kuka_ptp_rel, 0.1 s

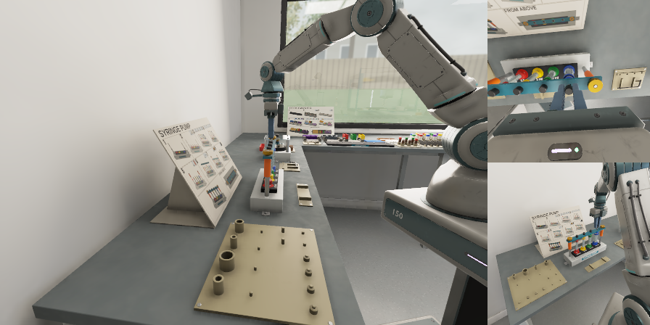R joints 37 34 -21 82 12 67 -40, 420 -439 206, -1 1 -100, -33 -94 0, 15. Torso joints 491. Camera 679 421 338, -17 -95 -26, -98 18 -1

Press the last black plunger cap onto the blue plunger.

PTP_REL {A1 0.06, A2 0.20, A3 0.06, A4 0.18, A5 0.07, A6 -0.37, A7 -0.07}
GRIP(0.0)
